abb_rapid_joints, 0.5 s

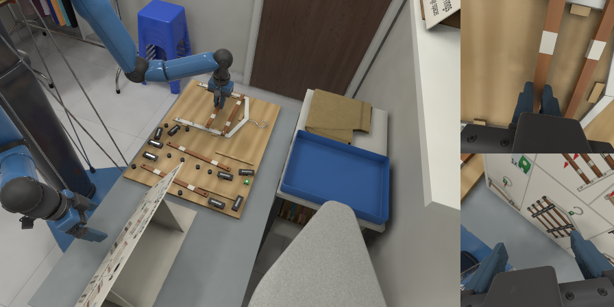R joints 30 -13 134 26 -111 -68, 365 -276 136, 33 29 -90, 75 -66 6, 94. L joints 24 14 93 0 -107 66, 479 391 51, 0 0 -100, 100 -1 0, 15. Torso joints 670. Base. Camera 770 -510 920, -14 60 -78, 94 33 8
T_ROB_R: MoveAbsJ [30.3,-12.7,134.4,26.3,-110.9,-67.9], vmax, fine, tool0;
T_ROB_R: g_MoveTo 94.0;
T_ROB_L: MoveAbsJ [23.8,13.7,92.7,0.1,-106.6,65.8], vmax, fine, tool0;
T_ROB_L: g_MoveTo 14.9;
Set_torso [669.6];
Set_base [0.0,0.0,0.0];

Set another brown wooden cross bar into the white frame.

T_ROB_L: MoveAbsJ [23.8,13.6,91.7,0.1,-105.4,66.4], vmax, fine, tool0;
T_ROB_L: g_MoveTo 0.0;
